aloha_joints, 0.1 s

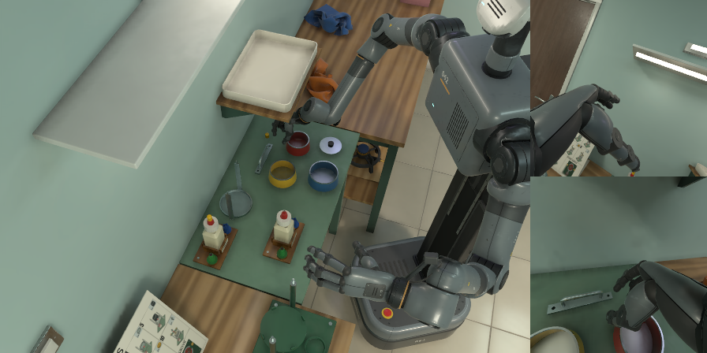R joints 8 61 -59 86 -2 -47 149, 485 -430 87, 32 19 -93, 36 -93 -7, 22, tips 17 19 123, 26 73 125, 6 44 75, -13 40 67. L joints 7 25 38 124 86 -72 30, 525 332 608, 32 -89 -31, -91 -20 -36, 96, tips 17 13 122, 29 -106 124, 6 -107 125, -18 -107 121. Torso joints 863. Base. Camera 734 793 1564, -9 -58 -81, -98 19 -3
[0.124, 0.428, 0.659, 2.168, 1.494, -1.254, 0.518, 1.00, 0.017, 0.013, 0.122, 0.029, -0.106, 0.124, 0.006, -0.107, 0.125, -0.018, -0.107, 0.121, 0.133, 1.070, -1.028, 1.502, -0.035, -0.816, 2.595, 0.23, 0.017, 0.019, 0.123, 0.026, 0.073, 0.125, 0.006, 0.044, 0.075, -0.013, 0.040, 0.067, 0.863, 0.000, 0.000, 0.000]

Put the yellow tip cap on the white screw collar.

[0.124, 0.428, 0.659, 2.166, 1.494, -1.253, 0.516, 1.00, 0.017, 0.013, 0.122, 0.029, -0.106, 0.124, 0.006, -0.107, 0.125, -0.018, -0.107, 0.121, 0.099, 1.074, -0.984, 1.386, -0.050, -0.702, 2.648, 0.23, 0.017, 0.020, 0.123, 0.026, 0.073, 0.125, 0.006, 0.044, 0.076, -0.013, 0.040, 0.067, 0.863, 0.000, 0.000, 0.000]
